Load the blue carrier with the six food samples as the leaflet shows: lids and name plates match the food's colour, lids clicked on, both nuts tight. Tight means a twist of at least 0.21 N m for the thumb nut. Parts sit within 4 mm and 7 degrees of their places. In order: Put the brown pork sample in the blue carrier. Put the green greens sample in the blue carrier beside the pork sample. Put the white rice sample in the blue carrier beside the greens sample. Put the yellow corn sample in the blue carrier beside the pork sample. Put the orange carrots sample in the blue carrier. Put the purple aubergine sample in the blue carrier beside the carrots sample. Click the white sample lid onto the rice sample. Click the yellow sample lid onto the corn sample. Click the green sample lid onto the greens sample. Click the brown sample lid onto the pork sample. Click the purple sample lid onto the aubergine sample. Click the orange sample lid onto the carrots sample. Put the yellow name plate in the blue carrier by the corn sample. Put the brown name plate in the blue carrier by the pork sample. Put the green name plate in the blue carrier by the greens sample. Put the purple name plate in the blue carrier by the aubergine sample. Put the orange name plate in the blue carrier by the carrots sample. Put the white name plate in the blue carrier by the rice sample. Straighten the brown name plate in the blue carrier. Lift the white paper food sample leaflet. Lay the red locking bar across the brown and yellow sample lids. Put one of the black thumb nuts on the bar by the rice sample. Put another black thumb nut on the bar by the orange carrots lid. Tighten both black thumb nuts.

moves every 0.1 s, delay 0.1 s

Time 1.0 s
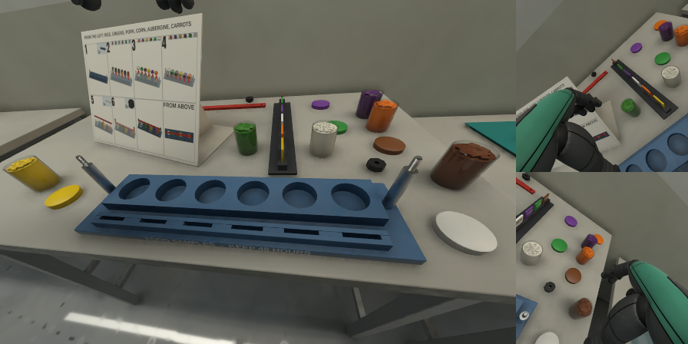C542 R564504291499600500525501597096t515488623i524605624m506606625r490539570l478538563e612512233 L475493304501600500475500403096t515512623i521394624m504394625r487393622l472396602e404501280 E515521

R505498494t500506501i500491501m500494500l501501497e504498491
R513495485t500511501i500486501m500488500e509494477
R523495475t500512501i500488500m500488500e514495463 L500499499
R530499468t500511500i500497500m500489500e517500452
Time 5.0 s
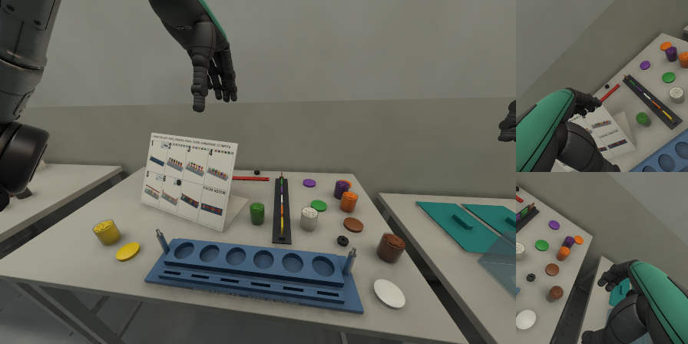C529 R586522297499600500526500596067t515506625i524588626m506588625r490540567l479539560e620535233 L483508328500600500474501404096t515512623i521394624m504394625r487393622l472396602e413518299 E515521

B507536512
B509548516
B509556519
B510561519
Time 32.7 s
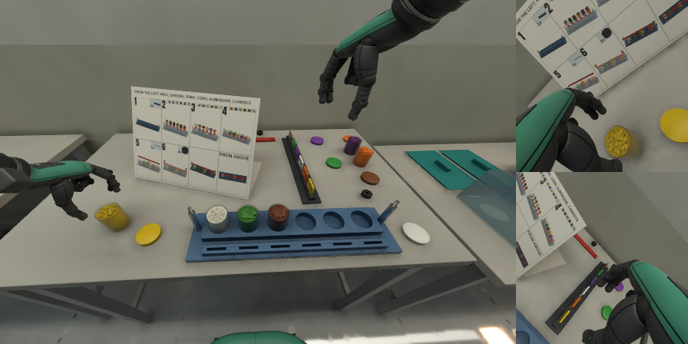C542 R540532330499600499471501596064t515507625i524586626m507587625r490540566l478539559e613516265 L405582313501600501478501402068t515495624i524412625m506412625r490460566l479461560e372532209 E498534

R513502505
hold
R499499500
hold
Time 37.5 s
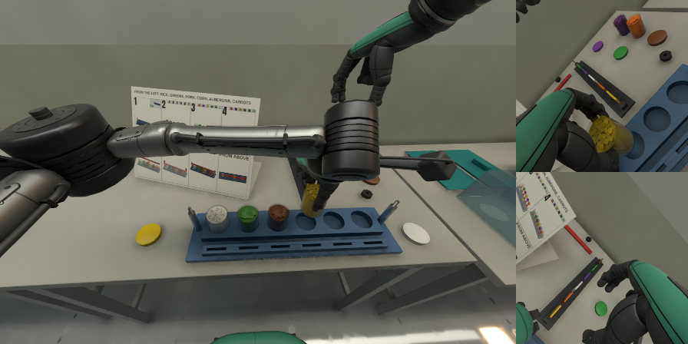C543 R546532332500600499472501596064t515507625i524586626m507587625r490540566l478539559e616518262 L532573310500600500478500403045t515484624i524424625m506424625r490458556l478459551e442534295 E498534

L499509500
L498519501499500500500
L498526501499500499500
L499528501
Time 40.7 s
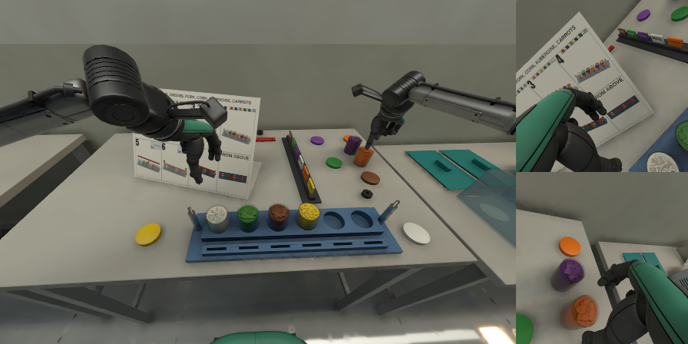C543 R601582378500600500568500574068t515506625i524588626m507588625r490540566l478539559e607531276 L466564325501600500477500403064t515493625i524414626m506414626r490460566l478461559e385535264 E498534

L450501510
L456506509
L465508508
L480506504
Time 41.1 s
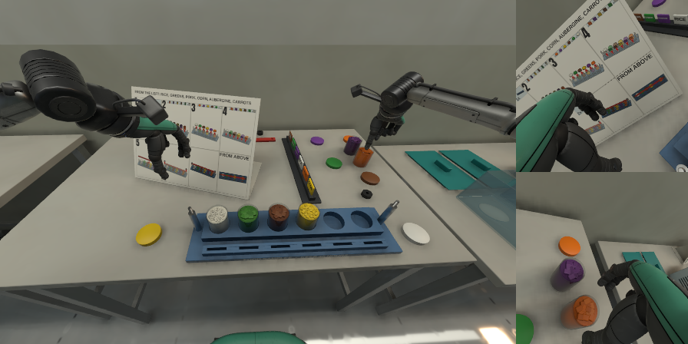C542 R601582378500600500568500574068t515506625i524588626m507588625r490540566l478539559e607531277 L447566329501600500477500403064t515493625i524414626m506414626r490460566l478461559e377536251 E498534

hold
hold
hold
R500513500
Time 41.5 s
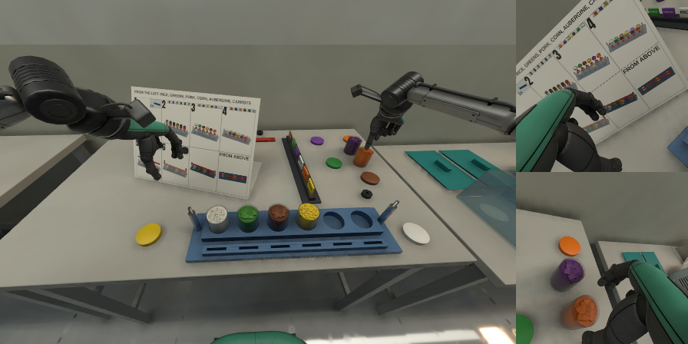C543 R601582378500600500568500574068t515506625i524588626m507588625r490540566l478539559e607531277 L445567329500600500477500403064t515493625i524414626m506414626r490460566l478461559e377536250 E498534

R501525501 L500500500
R501529501
R500524501t500502500i500498500m500497500
R500517500t500508500i500493500m500492500
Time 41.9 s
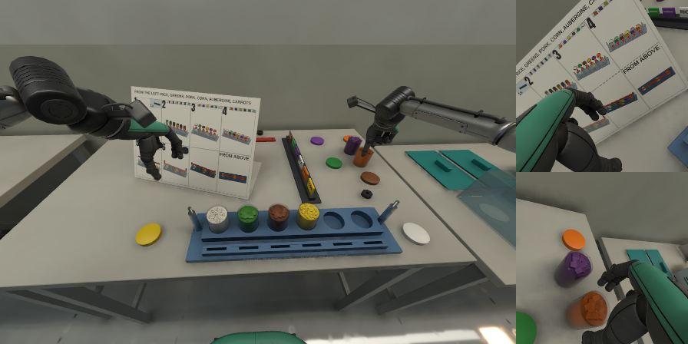C543 R601593378500600500568500573067t515506625i524588626m507588625r490540566l478539559e606535277 L445567329500600500478500403064t515493625i524414626m506414626r490460566l478461559e377536250 E498534

R500509499t500511500i500489500m500488500
R500503499t500511500i500489500m500488500
R499502500t500510500i500488500m500489500
R500501500t500501499i500500499m500499499
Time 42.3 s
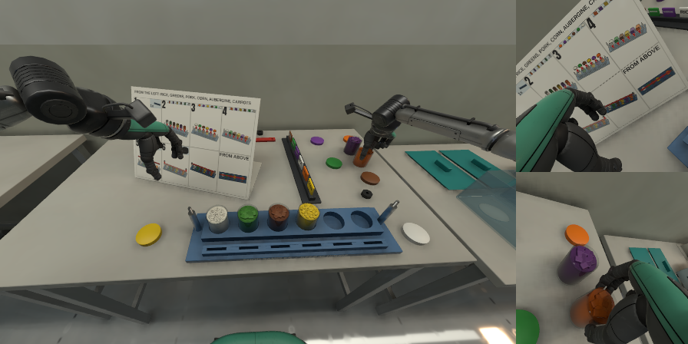C542 R601595378500600500568500574046t515515625i524576626m507576626r490540566l478539559e606536277 L445567329500600500478500403064t515493625i524414626m506414626r490460566l478461559e377536250 E498534

Rt501508498i499498499m499498498r500500498l501500498
Rt502516498i499496499m499495498r500500497
R500498499500499500500t501516498i499494499m500493498r500500497l501501497
R499487497500496500500t501517498i499491499m500491499r500500497
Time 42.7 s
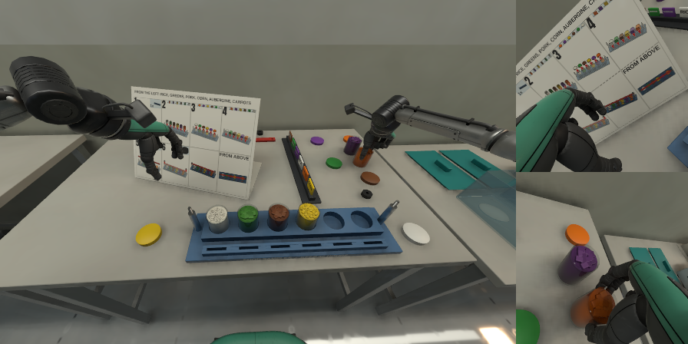C543 R601595378500600500567500574045t515516624i524577625m506577625r490540563l479540557e607536277 L445567329500600500478500403064t515493625i524414626m506414626r490460566l478461559e377536250 E498534

R497474493500490500500t501517497i499489499m500489498r500500497l500500498e511489488
R491466479501482500500r500500497l500500498e523487473
R484467465500474501500i499490499m500490498r500500497l500500498e530489461
R480473455500470500500
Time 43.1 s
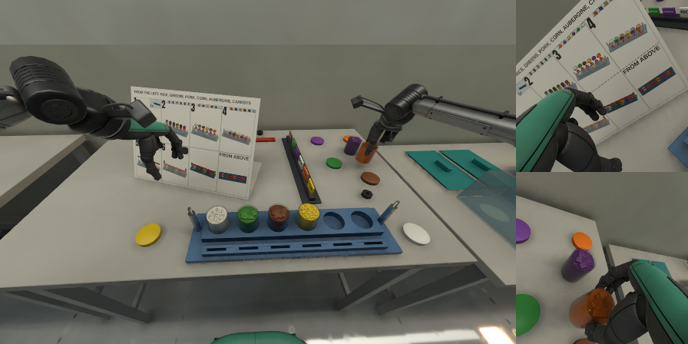C543 R598586372500600500553500585045t515516624i524576626m506576625r490540560l479540554e611532272 L445567329500600500478500403064t515493625i524414626m506414626r490460566l478461559e377536250 E498534

R479479452500469500500i499491498r500501498l500501498
R478484451499469501500
R477486451499469501500
R477489450499469500500r500501498l500501498
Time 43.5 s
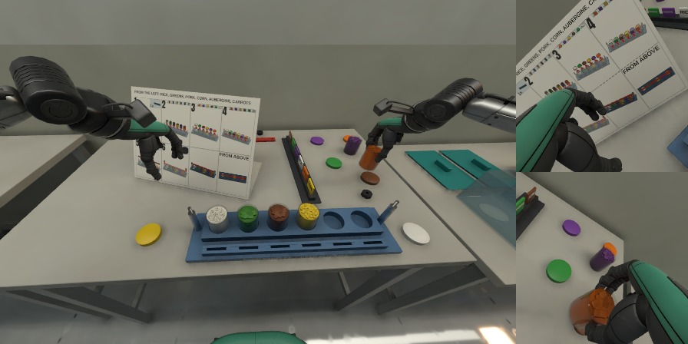C543 R588577350500600500506500600045t515516624i524576625m506576626r490541558l478541552e624533249 L445567329500600500478500403064t515493625i524414626m506414626r490460566l478461559e377536250 E498534

R477492449499469500500
R477495449499469501500
R476497449499469501500t500518497r499502499
R476500449499469501500
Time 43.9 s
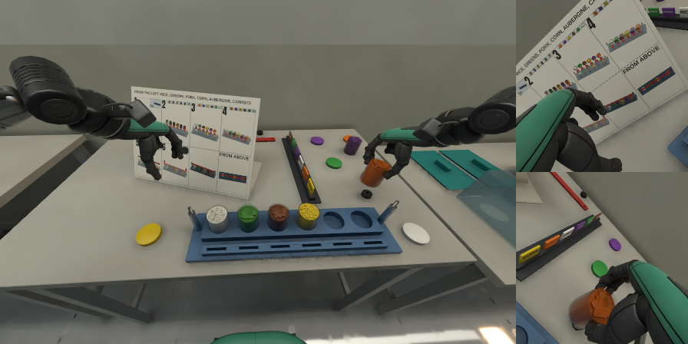C543 R578575329500600500463499593045t515516624i524576625m506576626r490542556l478542551e628535233 L445567329500600500478500403064t515493625i524414626m506414626r490460566l478461559e377536250 E498534

R477504451499470501500
R481512459499473501500
R485517469499478501500e501506485
R492513483499487501500e501505493
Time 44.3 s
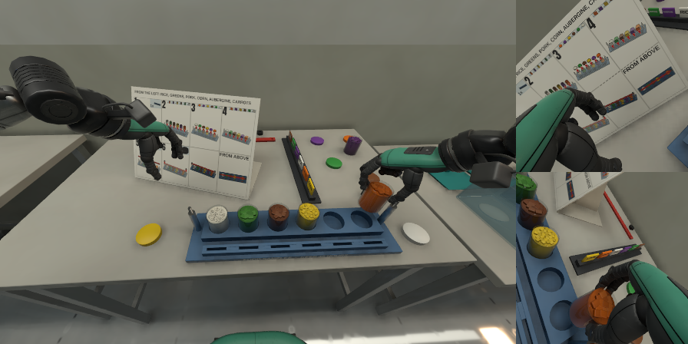C542 R571578314499600501434499575045t514516624i524576625m506576626r490543555l478542550e628536224 L445567329500600500478500403064t515493625i524414626m506414626r490460566l478461559e377536250 E498534

R497504494499495500500e501502499
R500499499499499500500e500499501
Re500499502
hold
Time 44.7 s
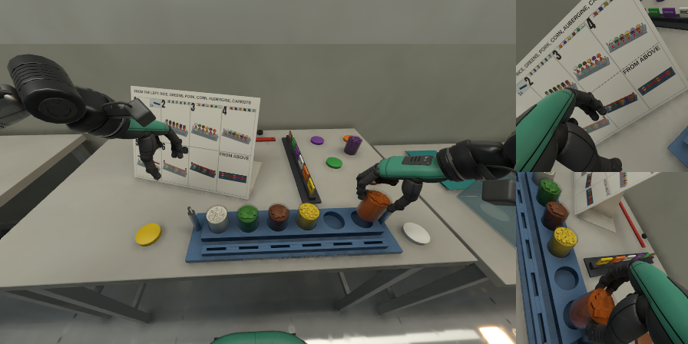C543 R569580310499600500428499569045t514516624i524576625m506576626r490543555l478542550e628537222 L445567329500600500478500403064t515493625i524414626m506414626r490460566l478461559e377536250 E498534

hold
R499508500501500500500
R498516500502500499500
R498517500
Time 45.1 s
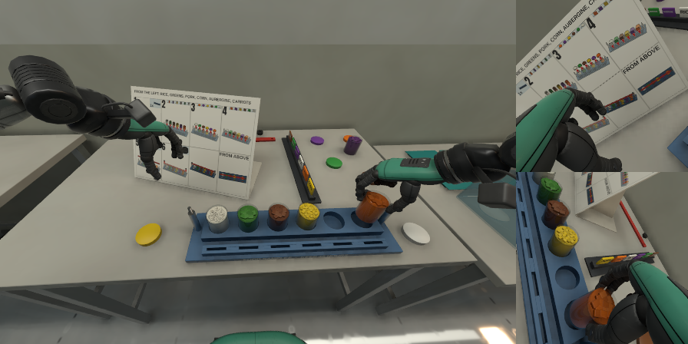C543 R569584311499600501428499569045t514516624i524576625m506576626r490543555l478542550e628537221 L445567329500600500478500403064t515493625i524414626m506414626r490460566l478461559e377536250 E498534

R499513500
R500514500
R500517500
R500512500t502518497m500491497
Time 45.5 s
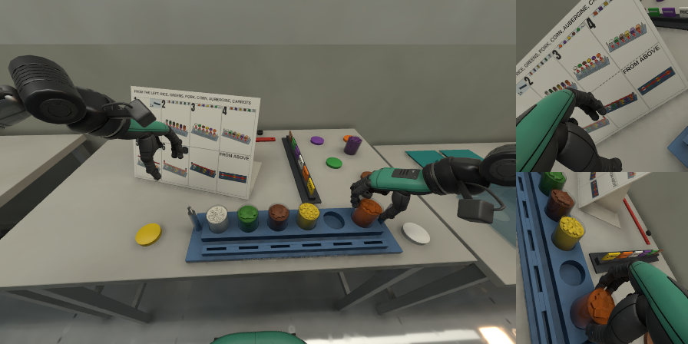C543 R569590311500600501428499569045t514516624i524576625m506576626r490543555l478542550e628537222 L445567329500600500478500403064t515493625i524414626m506414626r490460566l478461559e377536250 E498534

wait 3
Rt501509499i499496500m500495499
R500499500t500499500i500499500m500500501
Ri500501500m500501500
R500497500t500499500i500502500m500501500
